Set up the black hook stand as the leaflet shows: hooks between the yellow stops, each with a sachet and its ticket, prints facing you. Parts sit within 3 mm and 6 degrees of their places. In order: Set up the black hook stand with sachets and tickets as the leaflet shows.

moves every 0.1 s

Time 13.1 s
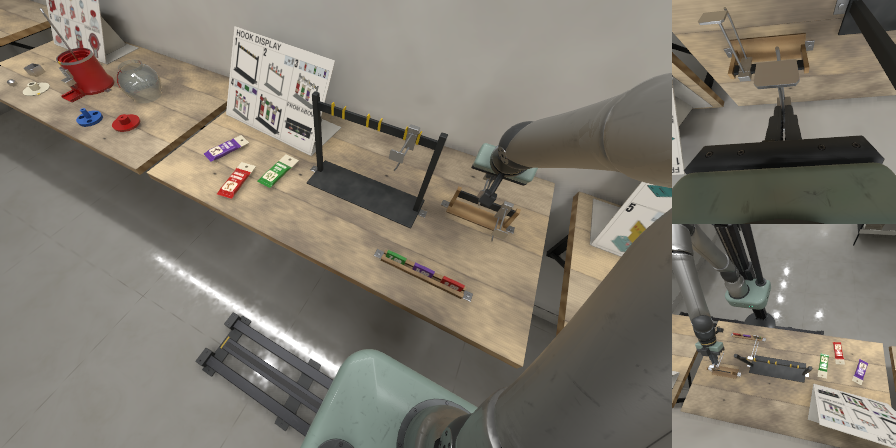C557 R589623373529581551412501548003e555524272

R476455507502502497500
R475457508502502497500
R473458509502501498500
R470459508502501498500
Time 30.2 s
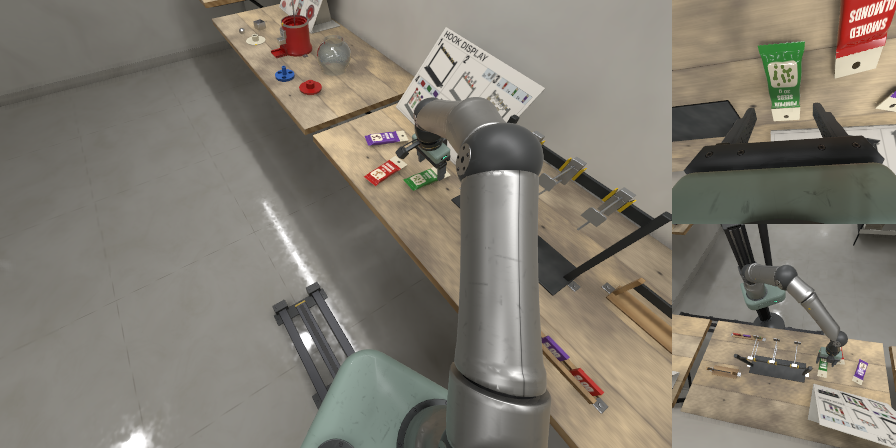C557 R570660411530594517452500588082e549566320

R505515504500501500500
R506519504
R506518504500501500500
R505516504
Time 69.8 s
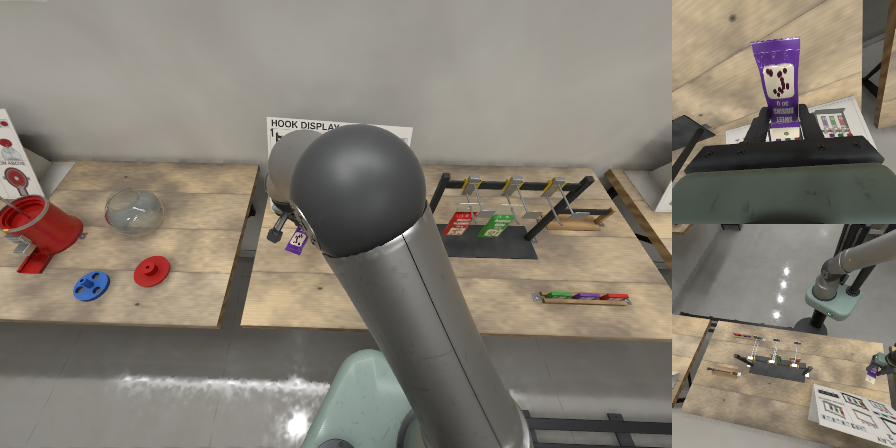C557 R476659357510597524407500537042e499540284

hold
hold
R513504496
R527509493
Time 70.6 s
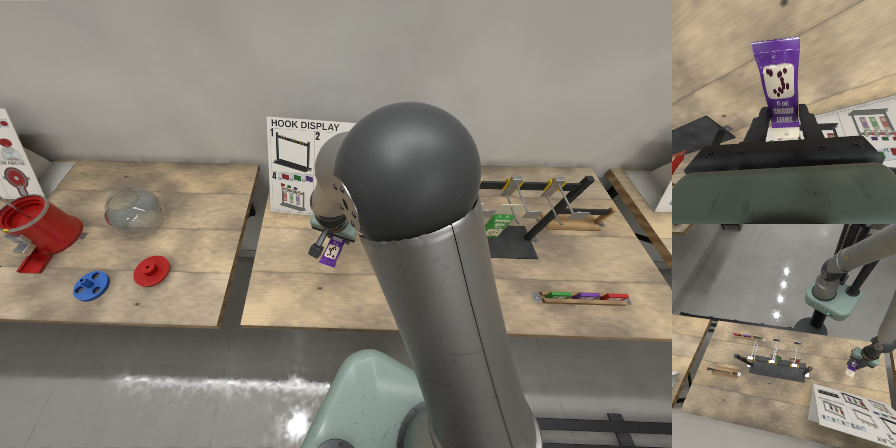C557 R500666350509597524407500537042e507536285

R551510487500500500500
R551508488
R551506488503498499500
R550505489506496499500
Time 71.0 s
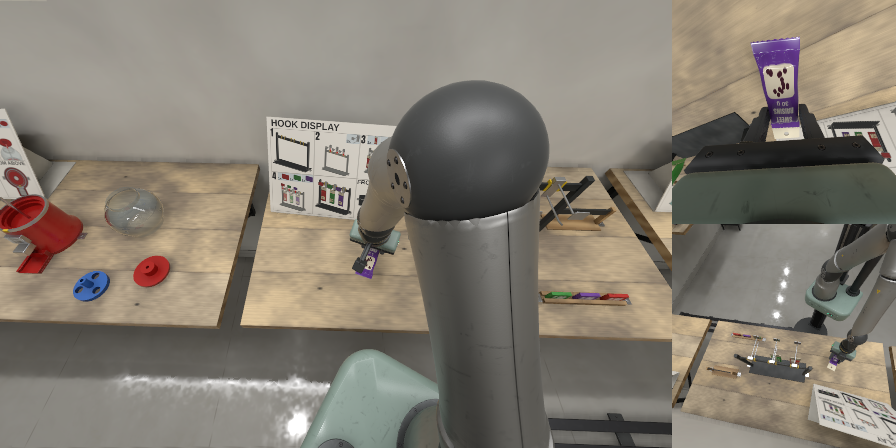C557 R523670345509596528406499535042e517534286

R543503491508492499500
R536502494509489498500
R529500496510487498500
R524499497509485499500
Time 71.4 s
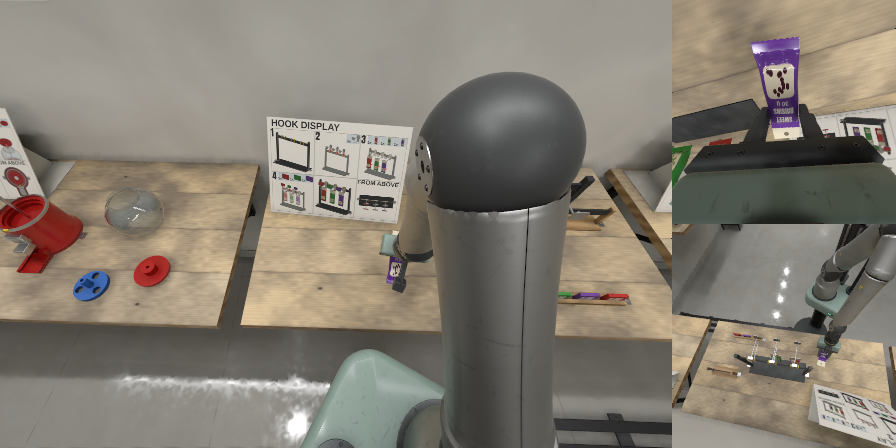C557 R539670343505591542402497517042e522533287

R522499497509484500500
R521499497509484501500
R519499497508484501500
R518499497508484501500
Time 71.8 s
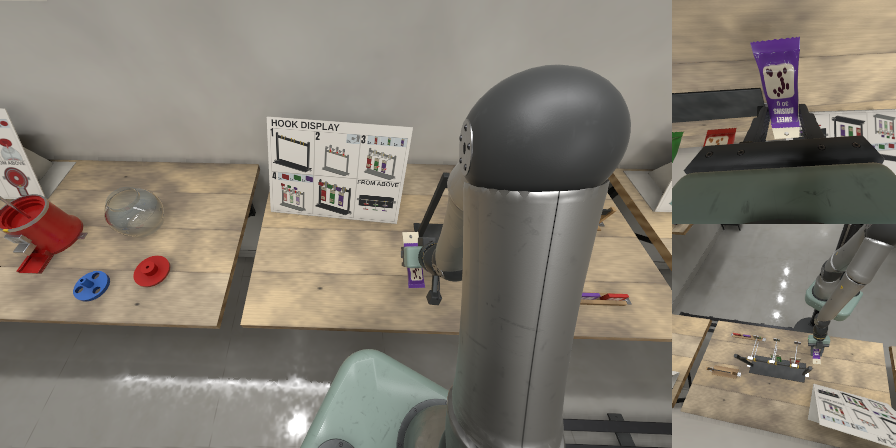C557 R548670341491584553400495491042e531534291

R518498497508484502500e523507513
R519498496508484502500e525509513
R520498495508484503500e529510513
R522497495509485504500
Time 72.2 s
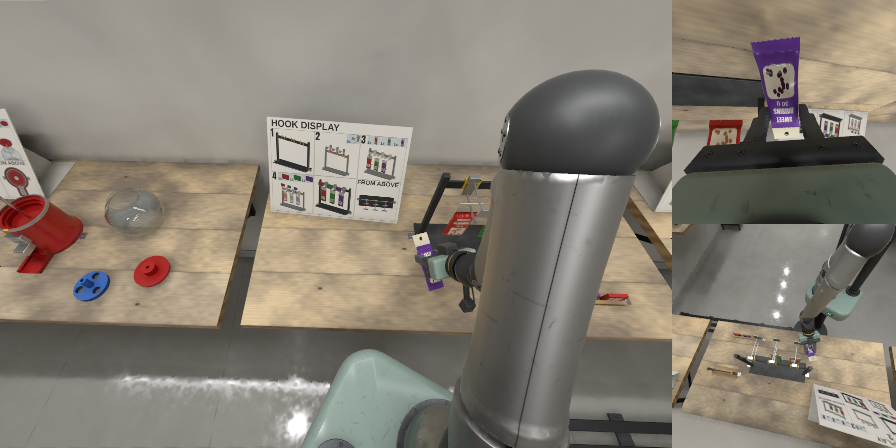C557 R556669339474576559406494466042e543537296

R525496495510486504500
R529495495511487505500
R536493494513492507500
R541492494515499508500
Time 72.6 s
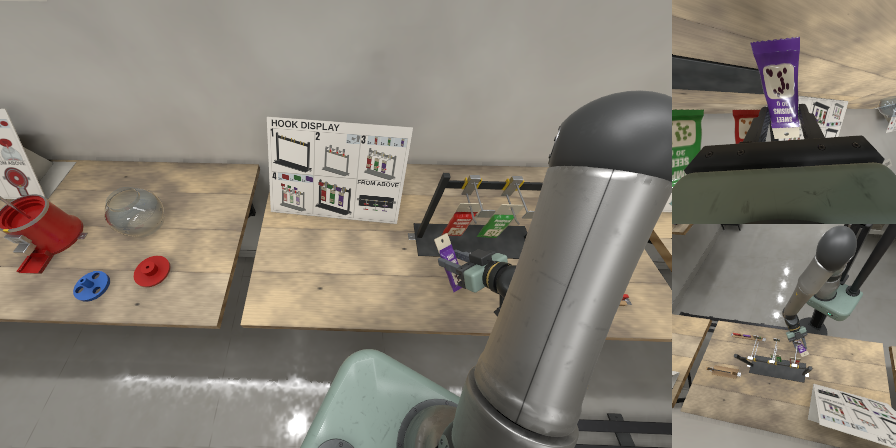C557 R571666337458561567413494451042e561544301

R540491495514506507500e541520503
R537491497513511505500e532516500
R533492497512514504500e528513498
R531492497510515503500
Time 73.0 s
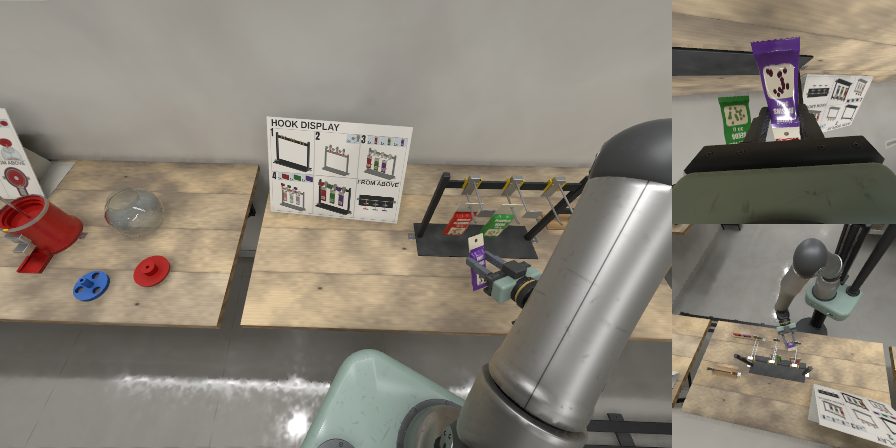C557 R587662335468544584406496466042e576551302

R529492498510515502500
R529492498510515502500
R531491498510515501500
R532490498511515500500
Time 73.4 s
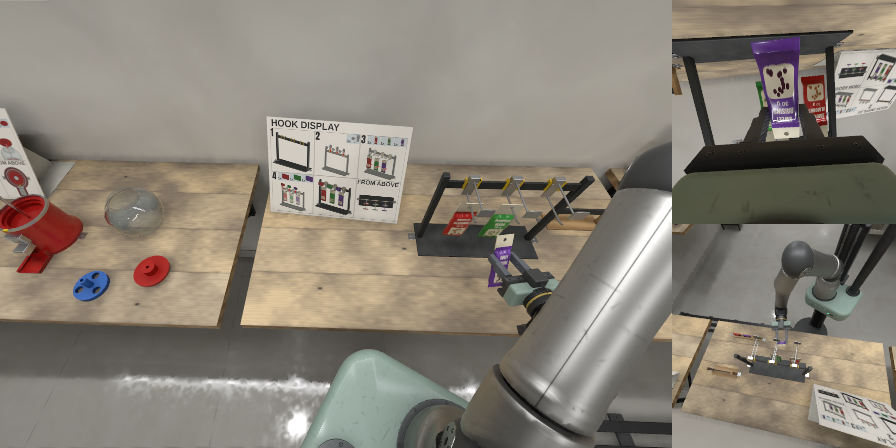C557 R599659335485531594401497485042e586555299

R534488497512513500500
R536487498512511499500e519510494
R541484500511508499500e516507493
R543482503509504499500
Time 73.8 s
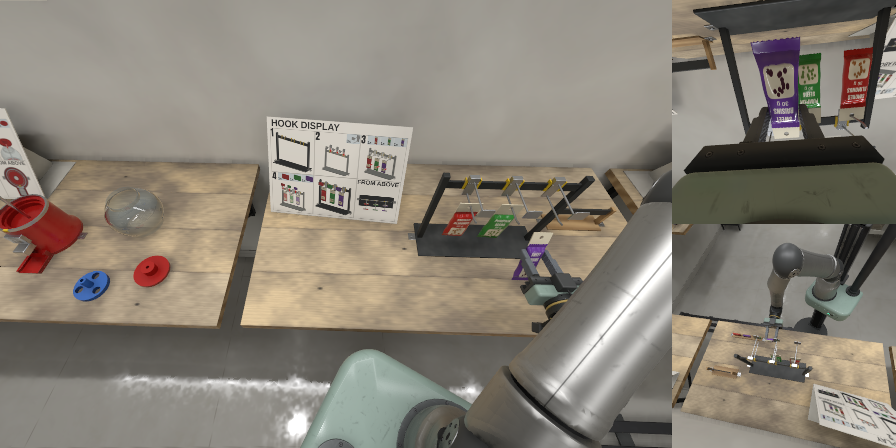C557 R618652334502512599400499502042e594558296

R536485504505502499500
R524489504502501499500
R511494503501500500500
hold
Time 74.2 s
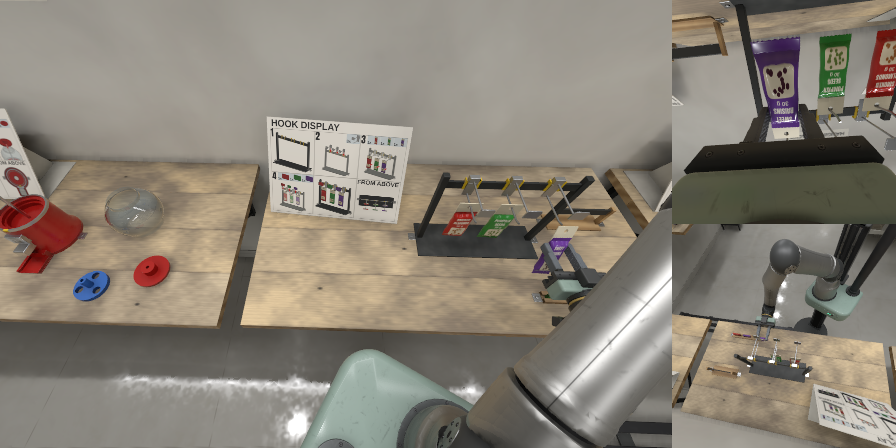C557 R627648336503509600400499503042e597558292

hold
hold
R500502507
R500503513501500500500
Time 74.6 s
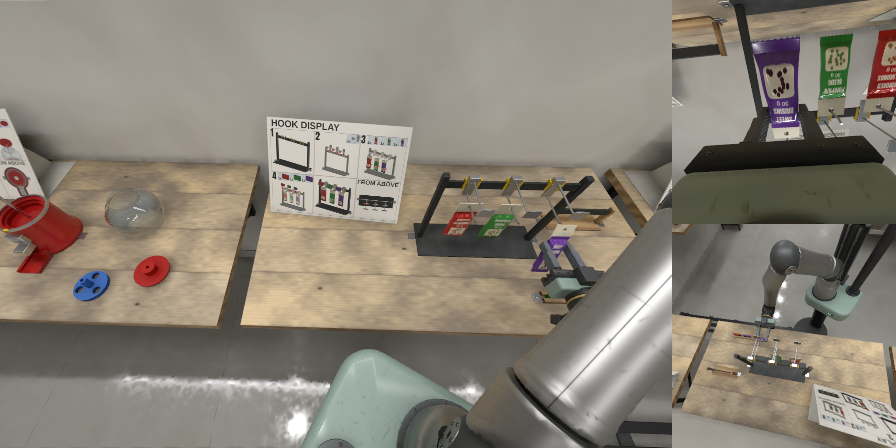C557 R627648338503508600400499503042e597558293

R500503513503500500500
R501503511504500500500
R501503509504501500500
R500502509504501499500
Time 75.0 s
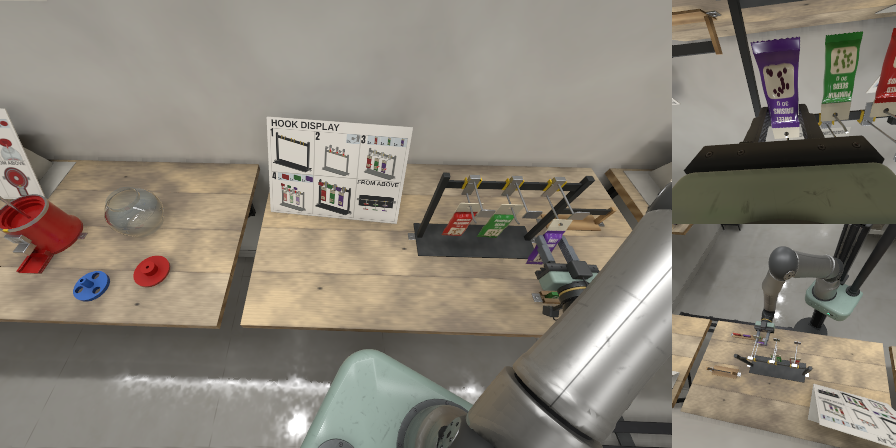C557 R627649343503503600400499503042e598562295

R500502510504500499500
R501502511505500500500
R500501515507500500500
R500500518508500500500
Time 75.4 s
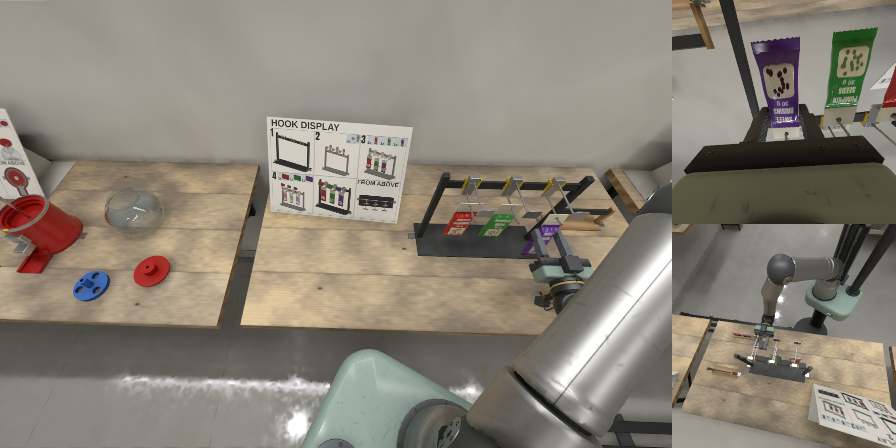C557 R627650349503493600400500503042e600566297

R500500518507500500500
R501500516506500500500
R500500513505500500500
R500501510503500500500
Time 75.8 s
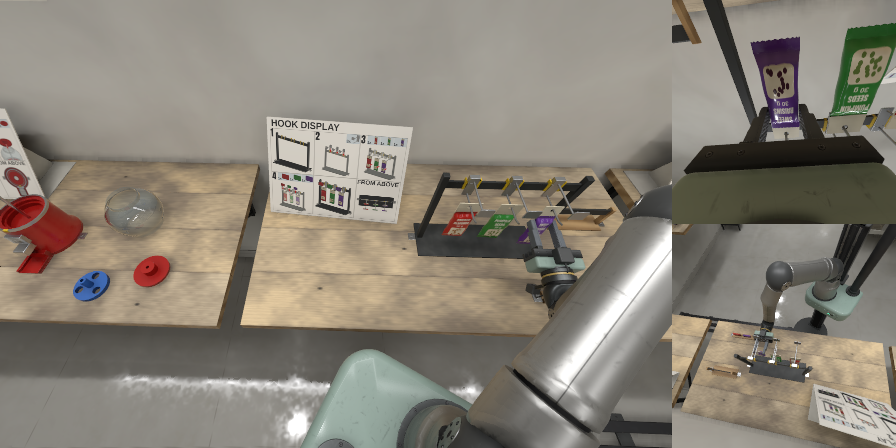C557 R627650355503484599400499503042e601571299

R500501505
hold
R500501500500500500500
hold
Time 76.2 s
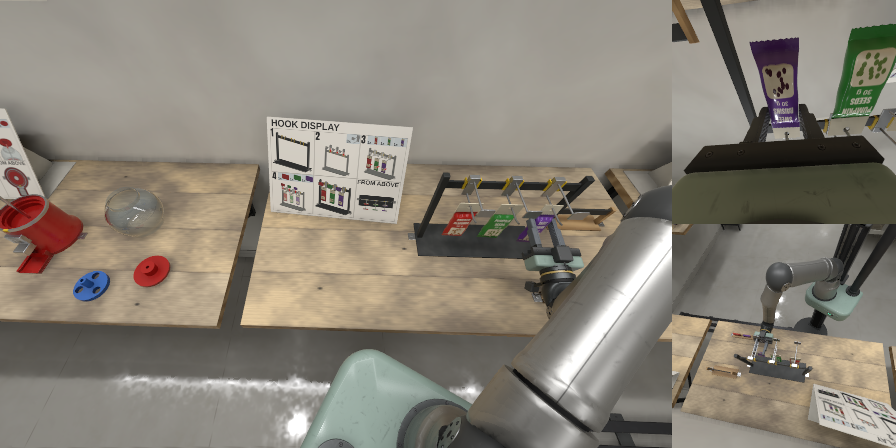C557 R627650356503484599400499503042e602572299

R499501500500500500534
hold
R500500500
hold
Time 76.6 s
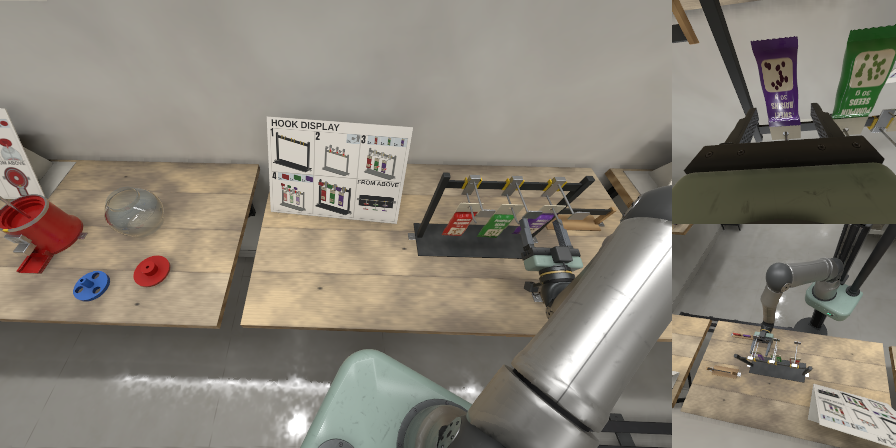C557 R627650356503484599400499503076e602573299

hold
hold
hold
R500500485e508498491
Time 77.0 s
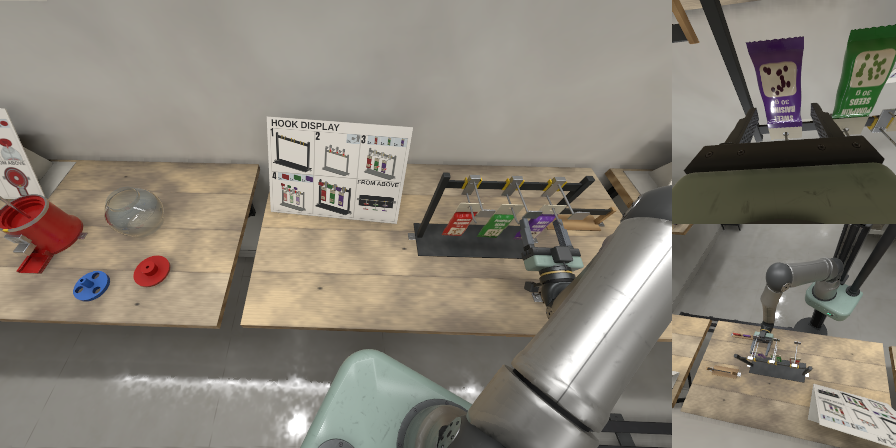C557 R627650355503484599400499503076e602572299

R500500471499500500500e518494477
R502500468496500502500e518489472
R503502472493500504500e509486479
R505504477488500505500
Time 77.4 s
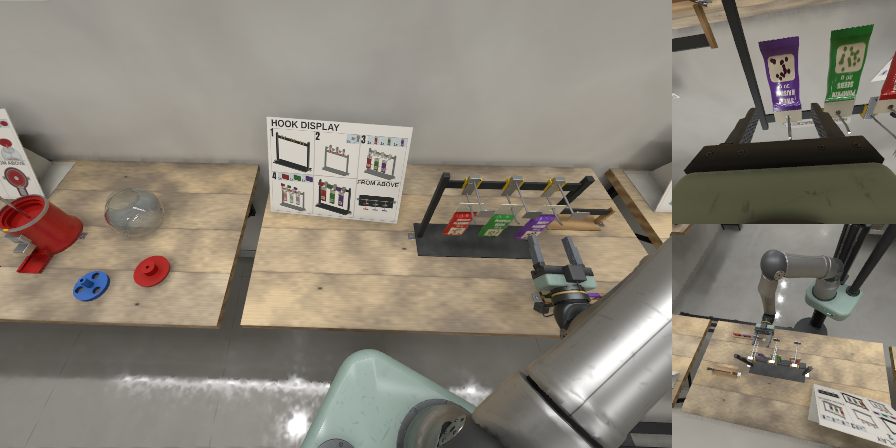C557 R628651342504492600400495504076e608568290

R508506482485500506497
R510508485483500507497
R512510486482500506500
R513510486481500505500
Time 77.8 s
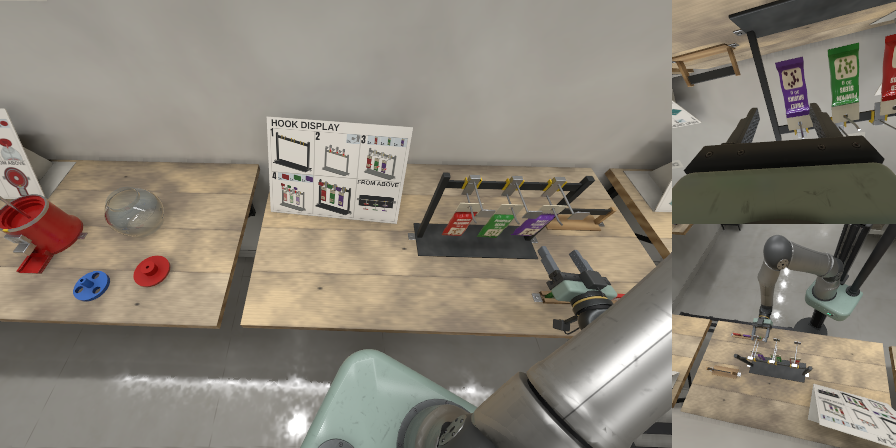C557 R633655335504519598401487506073e604559286

R513511487481500504497
R512511488481500502500
R511512488481500502500
R510513487481498501500
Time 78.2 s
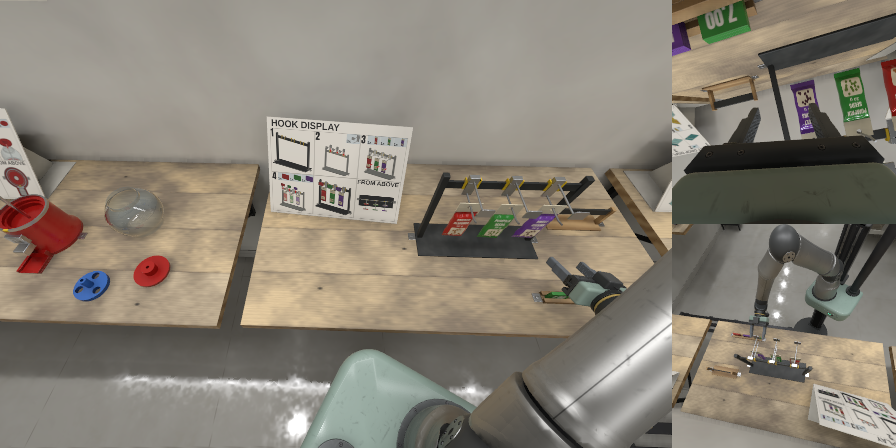C557 R638660329502547588402486510070e598552285

R510514487481497500497
R510514488482496499500e489497509
R509514488482496498500
R508514488482496497500
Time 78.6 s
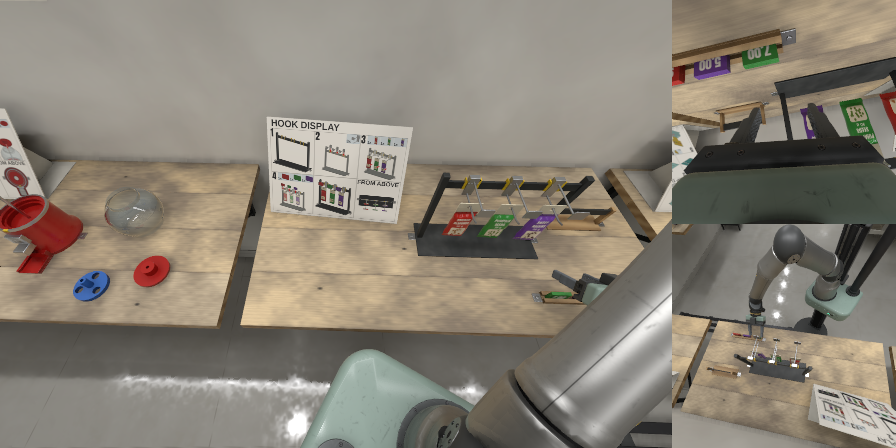C557 R643666324498569572401490507067e594551288

R508514487482495497500
R508517488482496496500
R508518489483497495500
R507517492487498496500
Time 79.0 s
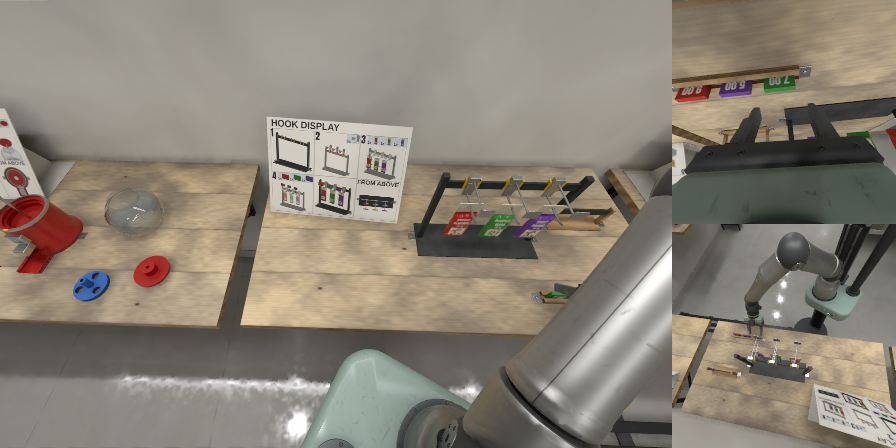C557 R646674319500585552400498503067e590552293

R505516495492499497500
R503510498496500498500
R501503500
hold
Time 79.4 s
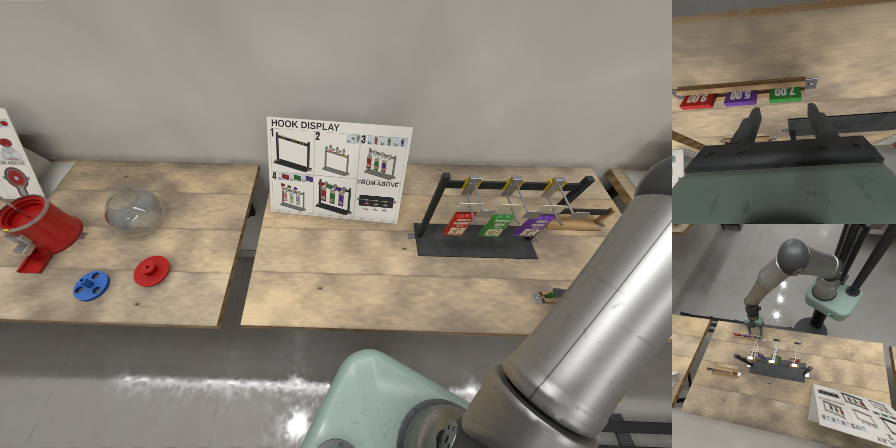C557 R647677318501588547400500502067e590555296

hold
R499500500
hold
hold
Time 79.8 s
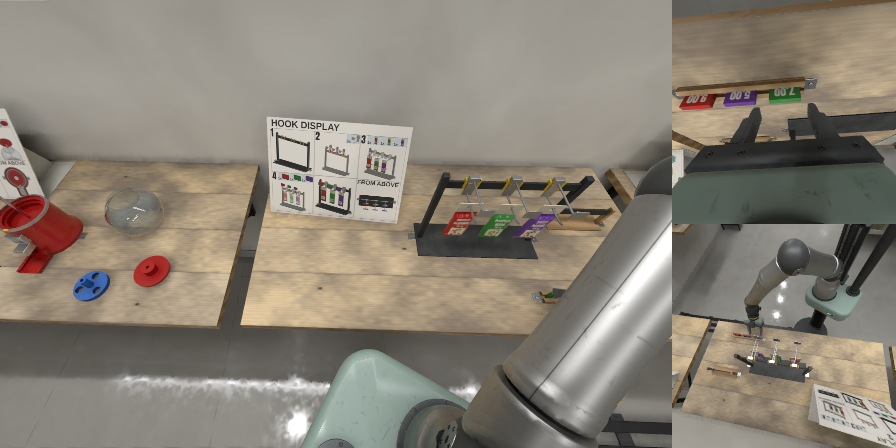C557 R647677318501588547400500502067e590555296

hold
hold
hold
R499510502
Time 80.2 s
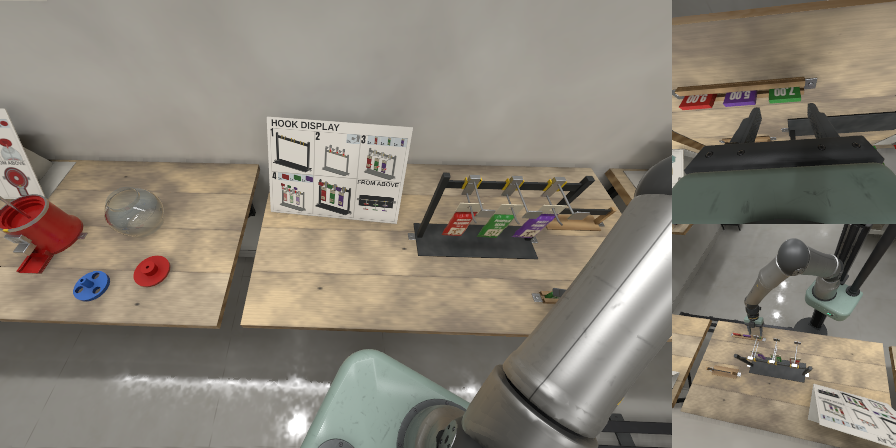C557 R647678318502588547400501502067e590555296

R499519505500500501500
R499520505
R499516504
R499509503
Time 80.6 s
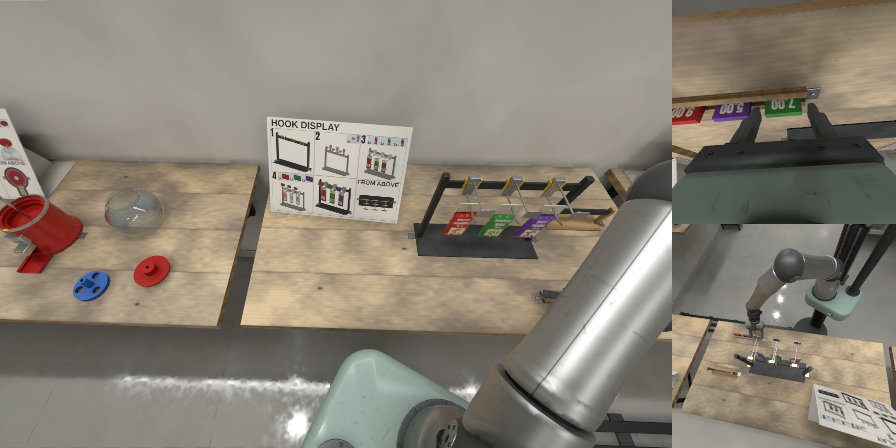C557 R646686320500588547400499502067e593561299

R500503501
hold
R500500499500500500473
hold
hold
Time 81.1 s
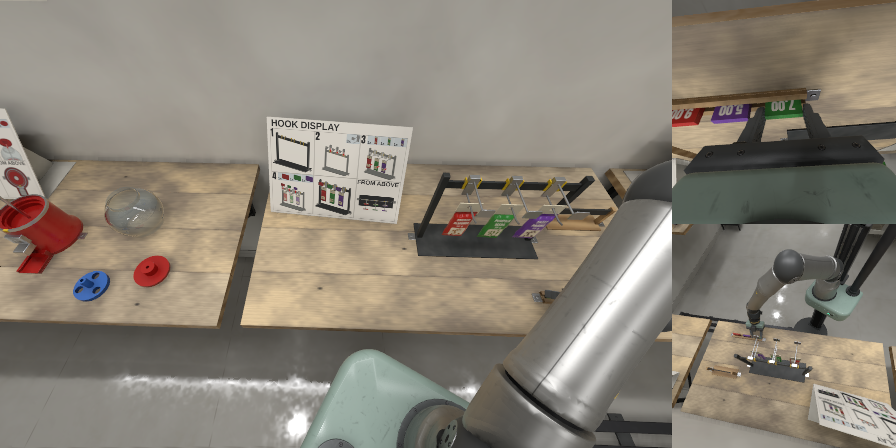C557 R646686320501588547400499502051e593561299

hold
hold
hold
R500488500500500499500
R500476501501501498500
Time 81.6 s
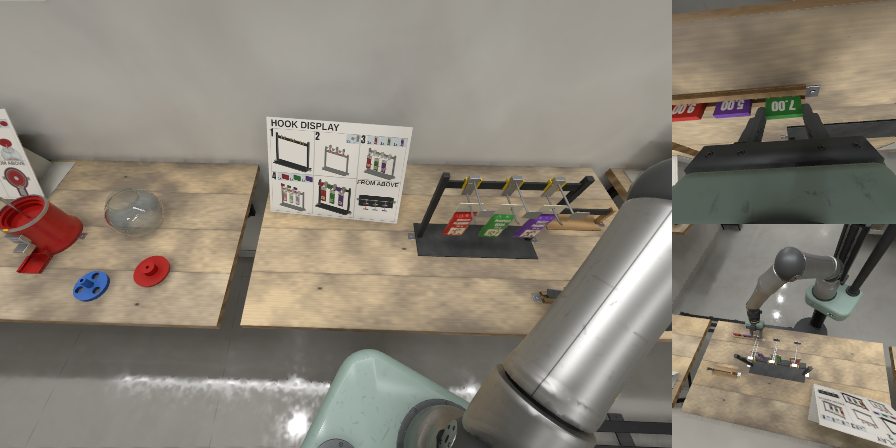C557 R646684320501588547400500502051e592559298

R499467502503503495500e481475493
R497463503504505491500
R495463504504506488500
R495466504502507486500
